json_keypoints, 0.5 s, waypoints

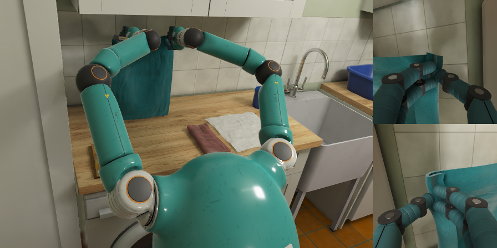R 723 -143 402, 96 -5 -27, -27 1 -96, 0, tips 0 -9 146, 12 6 147, -12 4 146. L 738 62 401, 96 15 -25, 27 -17 95, 0, tips 0 8 146, 12 -6 147, -12 -2 145. Camera -459 416 738, 75 -44 -49, -45 -89 10
{"right": {"points": [608.2, -137.7, 434.6, 726.2, -143.6, 411.3, 720.7, -143.3, 392.1], "thumb": [0.0, -9.1, 146.0], "index": [11.5, 5.8, 147.0], "middle": [-11.5, 4.2, 146.4]}, "left": {"points": [622.9, 43.7, 430.5, 740.4, 60.3, 410.1, 734.9, 63.8, 391.2], "thumb": [0.0, 8.4, 146.1], "index": [11.5, -6.4, 147.2], "middle": [-11.5, -2.1, 145.2]}}

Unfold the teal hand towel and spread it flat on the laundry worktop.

{"right": {"points": [608.0, -137.8, 434.7, 726.0, -143.7, 411.4, 720.6, -143.4, 392.2], "thumb": [0.0, 0.1, 141.9], "index": [11.5, -0.7, 144.2], "middle": [-11.5, -0.1, 143.9]}, "left": {"points": [622.8, 43.8, 430.6, 740.3, 60.3, 410.3, 734.9, 63.8, 391.3], "thumb": [0.0, 0.6, 142.6], "index": [11.5, 0.4, 144.4], "middle": [-11.5, -1.5, 145.0]}}
